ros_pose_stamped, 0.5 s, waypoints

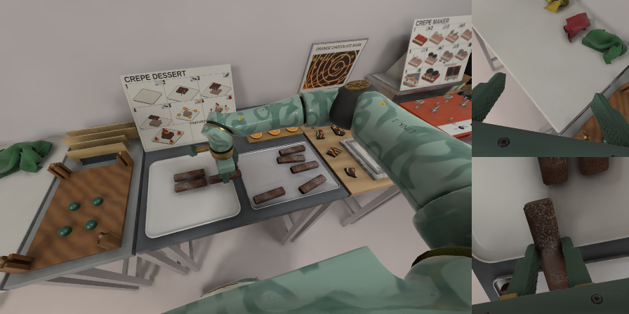R 449 -67 63, -1 -1 -100, 100 1 -1, 28. L 240 641 372, 58 50 -65, 65 -76 -1, 102. Base. Head -15 50. Camera 127 -20 549, 62 -17 -77, -26 -97 0
right_pose: {position: {x: 0.4492, y: -0.0669, z: 0.0634}, orientation: {x: 0.702, y: 0.712, z: -0.006, w: 0.002}}
right_gripper: {position: 0.0278}
left_pose: {position: {x: 0.2400, y: 0.6413, z: 0.3720}, orientation: {x: -0.852, y: -0.311, z: -0.394, w: 0.149}}
left_gripper: {position: 0.1023}
base: {forward: 0.0000, left: 0.0000, turn_left: 0.000}
head: {pan: -0.262, tilt: 0.873}

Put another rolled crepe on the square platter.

right_pose: {position: {x: 0.4274, y: 0.0492, z: 0.0503}, orientation: {x: 0.708, y: 0.706, z: -0.003, w: 0.004}}
right_gripper: {position: 0.0265}
left_pose: {position: {x: 0.2400, y: 0.6414, z: 0.3719}, orientation: {x: -0.852, y: -0.310, z: -0.394, w: 0.148}}
base: {forward: 0.0001, left: 0.0000, turn_left: 0.000}
